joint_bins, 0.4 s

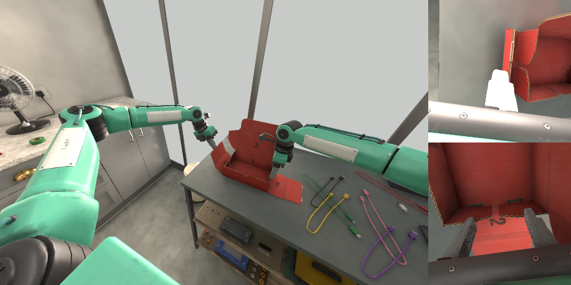R joints 96 13 -102 73 100 -78 -31, 672 0 75, 1 5 -100, 100 0 1, 67. L joints 103 54 -110 88 116 -59 19, 677 302 105, 19 -43 -88, -14 -90 41, 0. Torso joints 558. Base. Camera 132 41 547, 74 36 -56, 44 -90 0

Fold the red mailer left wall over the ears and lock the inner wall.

128 128 128 128 128 128 128 157 133 110 127 134 118 125 160 0 128 128 128 128
